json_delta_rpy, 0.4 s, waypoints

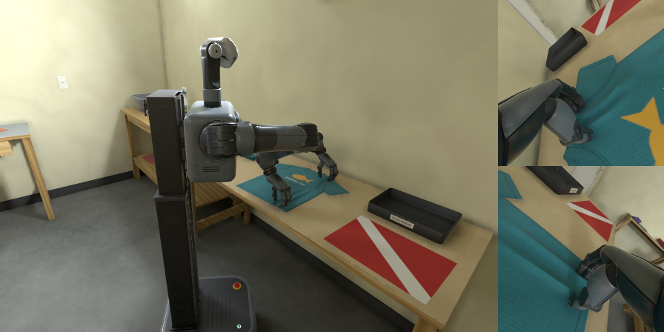R 349 86 818, 1 0 -100, 63 -78 0, 43, tips 17 15 124, 26 74 125, 6 74 124, -15 73 121. L 656 327 817, 1 0 -100, -63 78 0, 44, tips 17 -15 124, 26 -76 125, 6 -74 124, -15 -73 121. Base. Camera 91 -953 1448, 9 91 -40, 100 -9 2

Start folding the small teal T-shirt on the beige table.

{"right": {"position": {"x": 0.6, "y": 0.1, "z": -1.9}, "rotation": {"roll": -0.1, "pitch": 0.1, "yaw": 0.0}, "grip": 0.30, "thumb": {"thumb_x": 0.0, "thumb_y": 6.7, "thumb_z": 0.0}, "index": {"index_x": -1.3, "index_y": -8.1, "index_z": 0.0}, "middle": {"middle_x": 0.0, "middle_y": -8.0, "middle_z": 0.0}, "ring": {"ring_x": 0.3, "ring_y": -8.0, "ring_z": 0.0}}, "left": {"position": {"x": 0.0, "y": 1.0, "z": -4.3}, "rotation": {"roll": 0.1, "pitch": 0.2, "yaw": 0.0}, "grip": 0.31, "thumb": {"thumb_x": -0.1, "thumb_y": -7.3, "thumb_z": 0.1}, "index": {"index_x": -0.2, "index_y": 7.5, "index_z": 0.0}, "middle": {"middle_x": 0.0, "middle_y": 7.9, "middle_z": 0.0}, "ring": {"ring_x": 0.3, "ring_y": 8.0, "ring_z": 0.0}}}
